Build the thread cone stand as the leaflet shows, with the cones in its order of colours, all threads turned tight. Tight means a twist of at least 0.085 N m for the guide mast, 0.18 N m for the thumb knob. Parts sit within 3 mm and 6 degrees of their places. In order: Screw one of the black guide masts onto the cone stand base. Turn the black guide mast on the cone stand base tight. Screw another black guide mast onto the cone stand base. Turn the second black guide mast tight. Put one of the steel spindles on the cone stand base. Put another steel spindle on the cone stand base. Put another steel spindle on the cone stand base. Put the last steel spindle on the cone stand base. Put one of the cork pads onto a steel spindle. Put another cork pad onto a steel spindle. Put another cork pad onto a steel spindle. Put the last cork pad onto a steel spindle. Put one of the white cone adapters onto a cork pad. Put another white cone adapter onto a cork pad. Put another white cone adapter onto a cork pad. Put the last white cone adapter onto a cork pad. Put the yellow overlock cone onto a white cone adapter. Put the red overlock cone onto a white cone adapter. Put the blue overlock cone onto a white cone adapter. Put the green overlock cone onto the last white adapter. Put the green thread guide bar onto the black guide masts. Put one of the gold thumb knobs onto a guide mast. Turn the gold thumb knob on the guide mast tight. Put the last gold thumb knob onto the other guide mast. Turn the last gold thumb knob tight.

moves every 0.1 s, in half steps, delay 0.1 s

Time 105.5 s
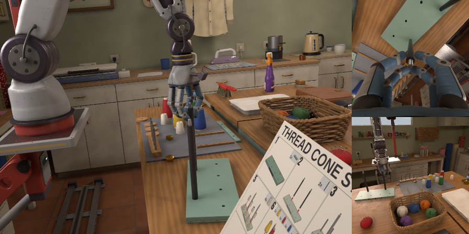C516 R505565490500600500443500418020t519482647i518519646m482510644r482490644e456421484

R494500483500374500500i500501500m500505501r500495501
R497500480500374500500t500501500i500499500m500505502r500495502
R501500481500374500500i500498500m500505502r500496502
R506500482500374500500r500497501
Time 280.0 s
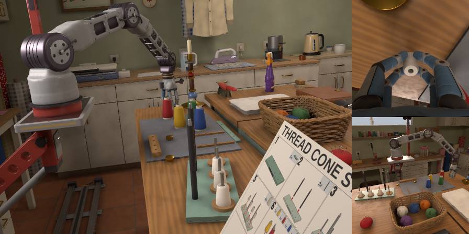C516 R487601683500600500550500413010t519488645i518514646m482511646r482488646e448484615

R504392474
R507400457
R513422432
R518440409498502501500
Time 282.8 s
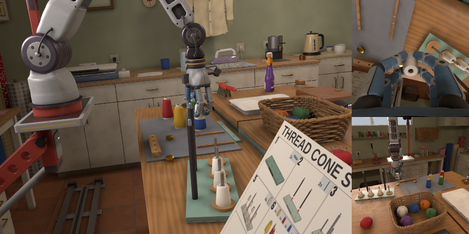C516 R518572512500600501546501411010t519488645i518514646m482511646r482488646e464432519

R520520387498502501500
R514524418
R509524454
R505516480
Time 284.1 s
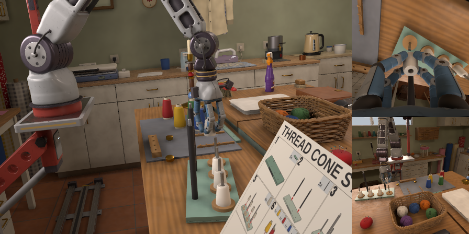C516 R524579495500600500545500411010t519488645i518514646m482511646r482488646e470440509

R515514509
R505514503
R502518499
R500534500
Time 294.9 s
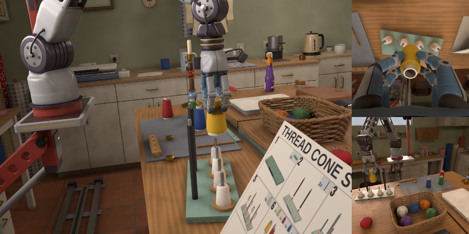C516 R524554461500600500510500401022t519482646i518520646m482520646r482480646e458434494

R479504379500504500500
R482518399498504501500
R486536423498504501500
R492546453
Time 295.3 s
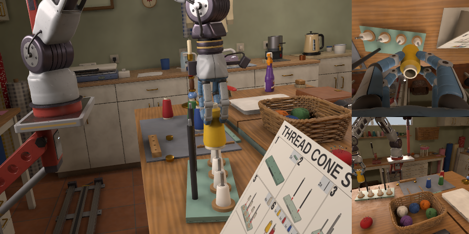C516 R520557437500600500507500400022t519482646i518520646m482520646r482480646e458440482

R496546476
R497534490
R499520498
R500508500
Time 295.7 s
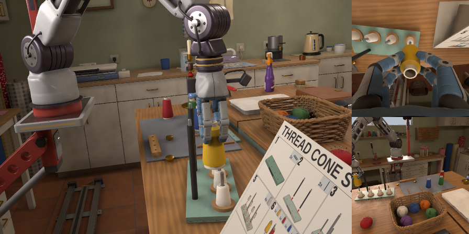C516 R520564434500600500507500400022t519482646i518520646m482520646r482480646e460444479

hold
hold
hold
R504500501
R511502503
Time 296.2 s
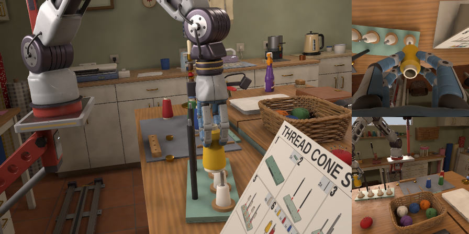C516 R520565434500600500507500400022t519482646i518520646m482520646r482480646e460444479

R520506505
R522510507
R518514506
R509516504
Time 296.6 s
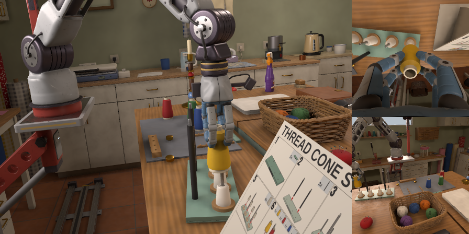C516 R524567435500600500507500400022t519482646i518520646m482520646r482480646e463447479

R502524501
R500538500
R500560500
R502576499
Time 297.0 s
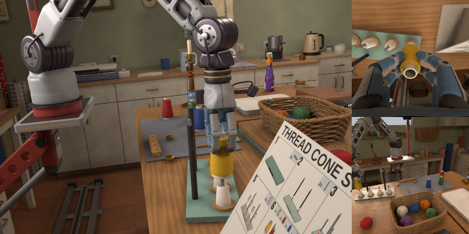C516 R524573435500600500507500400022t519482646i518520646m482520646r482480646e465451477

R500578500
R500566500
R500542500499500498500
R500522500
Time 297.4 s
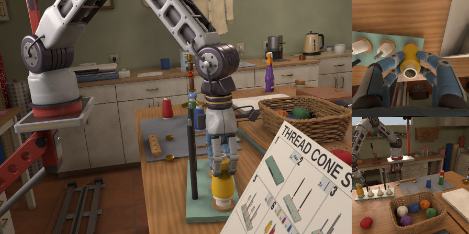C516 R524588435500600500507500400022t519482646i518520646m482520646r482480646e470458474

hold
R500502500t499509497i501486495m501484495r501518494
hold
Ri501486495m501484495r501517494
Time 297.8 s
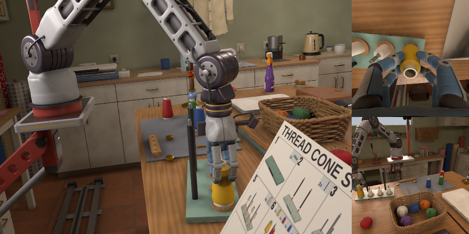C516 R524589435500600500507500400022t518482646i518520646m482520646r482480646e470459474

hold
Rt500505498i501493497m501492497r501509497
R500502500t501500500i500499500m500499500r500501500
Rt500499500i500501500m500501500r500499500
hold
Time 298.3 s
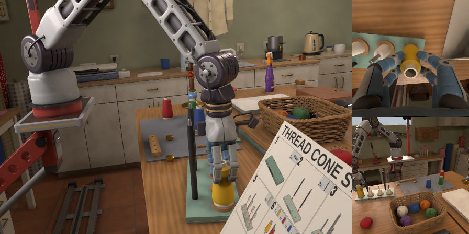C516 R524589435500600500507500400025t519480646i518521646m482522647r482479647e470459474

Rt499499500m500501500r500499500
Rt500499500i500501500r500499500
R500500500t500495500i500505500m500505500r500495500
R500496500t500489500i500510500m500509500r500490500
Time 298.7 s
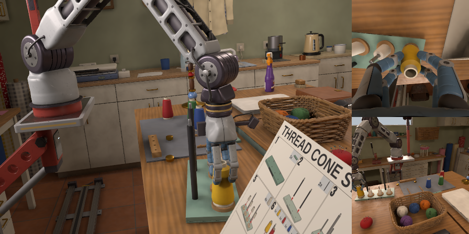C516 R524589435500600500507500400029t518478646i518523646m482523647r482477647e470459474

R500480500t500490500i500510500m500510499
R500454500i500505501m500506500
R501426502m500502500r500498500
R499400504
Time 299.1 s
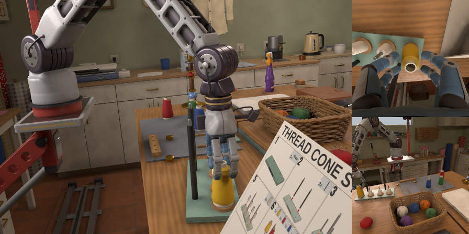C516 R524581435500600500507500400047t518468646i518532647m482532647r482468647e467454476

R497388513
R494388526
R491402546
R488416565
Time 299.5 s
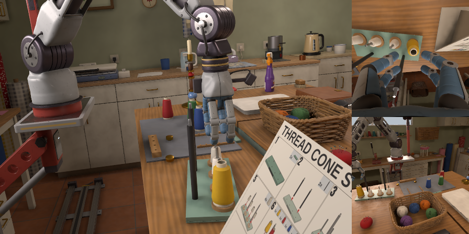C516 R523559440501600500507499400047t518468646i518531647m482532647r482468647e460440483

R483436587
R480452606
R479464619
R477472628
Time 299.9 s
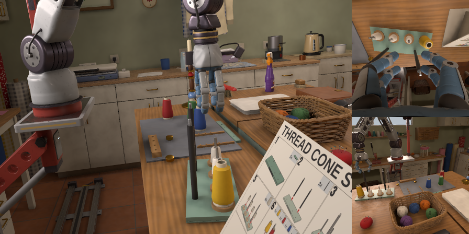C516 R519547463501600499507499400047t518468646i518531647m482532647r482468647e452429497

R476480632
R475486633
R476494632
R476500632
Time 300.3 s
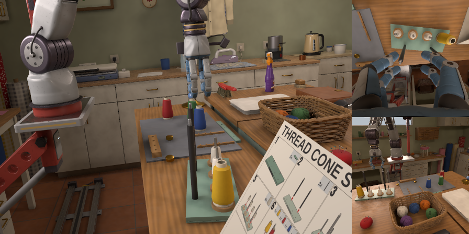C516 R514545487500600499507499400047t518468646i518531647m482532647r482468647e446421510

R477508634
R476514632
R476520632
R476524632
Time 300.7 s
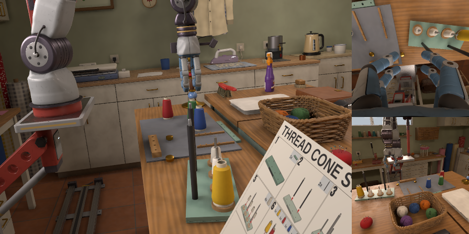C516 R509547513500600499507499400047t518468646i518531647m482532647r482468647e443418522

R475528635
R475528633
R476528632
R476528632
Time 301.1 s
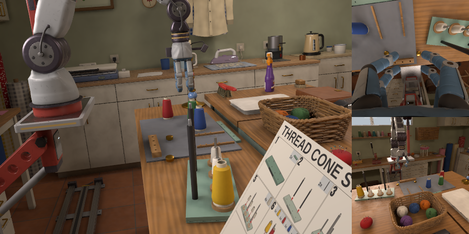C516 R504553540500600499507499400047t518468646i518531647m482532647r482468647e443418533

R477528634
R475528635504498499500
R475528635
R476528632
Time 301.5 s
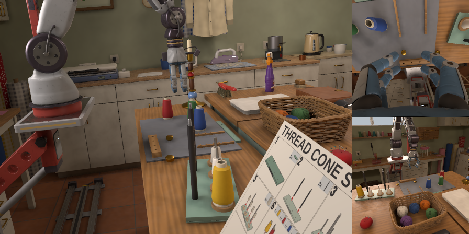C516 R499559567500600499508499400047t518468646i518531647m482532647r482468647e445421546

R476528632
R476528632
R475528635
R476528632
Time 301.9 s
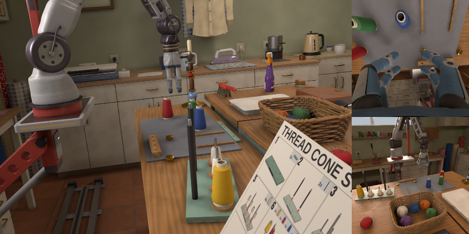C516 R494564594501600499508499400047t518468646i518531647m482532647r482468647e446426562

R476528632
R476528632
R475528633
R475528633
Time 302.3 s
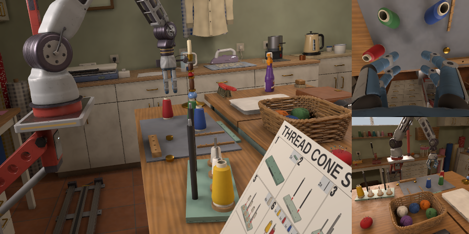C516 R489571624501600499508499400047t518468646i518531647m482532647r482468647e446434578

R476528630
R477528626
R480530606
R485532576
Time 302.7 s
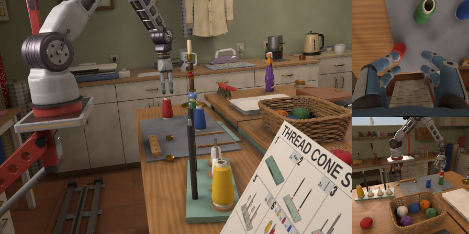C516 R485576645501600499508499400047t518468646i518531647m482532647r482468647e445445593

R493528543
R497518519
R500508506
hold
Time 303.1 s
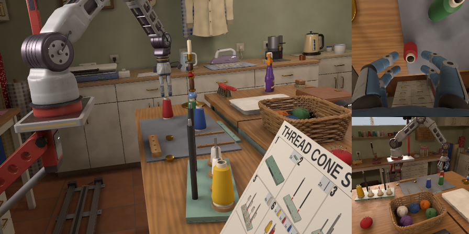C516 R484580651501600500508500400047t518468646i518531647m482532647r482468647e445450597

hold
hold
R499506498
R499514498
R498534501
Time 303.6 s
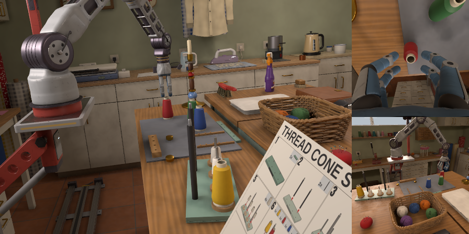C516 R483581651501600500508500400047t518468646i518531647m482532647r482468647e445450597

R498550501
R498558501
R500550500
R500532500
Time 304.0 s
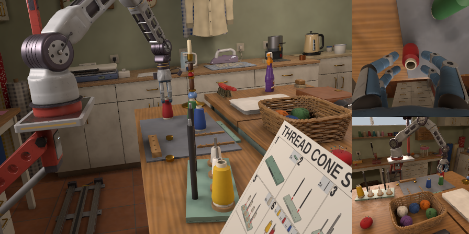C516 R483591651500600500508500400047t518468646i518531647m482532647r482468647e448457601

R500516500
hold
hold
hold
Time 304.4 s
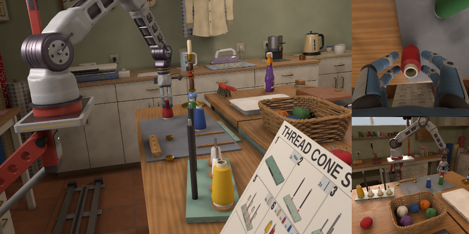C516 R483593651501600500508500400047t518468646i518531647m482532647r482468647e448458602

Rt500501501i500497500m500498500r500502500
Rt500504501i500494500m500495500r500505500
Rm500495500r500505500
Rt500506500i500494500m500495500r500505500
Rt500506500i500494500m500495500r500505500
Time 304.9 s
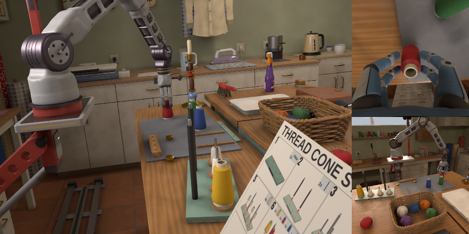C516 R483593651501600500508500400037t518473647i518525647m482527647r482473647e448458601

Rt500506500i500494500m500495500r500505500
Rt500506500i500494500m500495500r500505500
Rt500506500i500494500m500495500r500505500
Rt500501500i500499499m500495500r500501500
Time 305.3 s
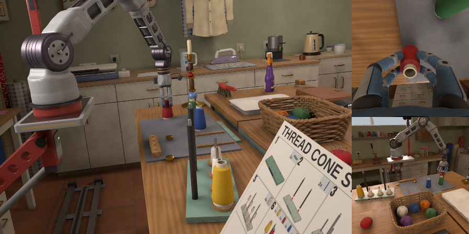C516 R483593651501600500508500400025t518479647i518521648m482522647r482478647e448458601

Rt500503499i500496498m500498499r500503499
Rt500507497i500489496m500493497r500509497
Rt500512496i500483495m500487496r500515495
Rt500510497i500485496m500489497r500513496
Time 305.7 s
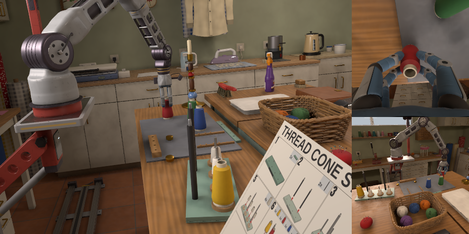C516 R483594651501600500508500400023t519480647i518519647m482520646r482479647e448458602

R500496500i500486495
R500488500m500489496
R500468500
R502446499
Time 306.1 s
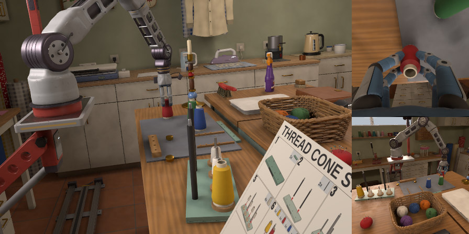C516 R483589651501600500508500400023t519481647i518519647m482520646r482479647e448456601

R504420493
R510406481t500510496i500485494m500488496r500514495
R519408462t500511496i500483494m500486496r500516495
R531424442t500512495i500481493m500485494r500517494
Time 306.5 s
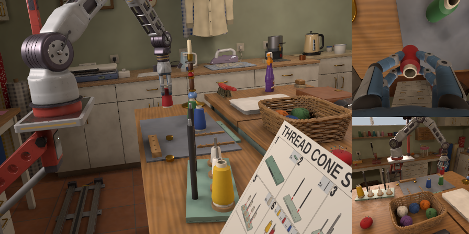C516 R485574647501600500508500400022t519481647i518519647m482520646r482480646e445445593

R545446418
R555462403
R562476389i500482493
R563480384498502501500
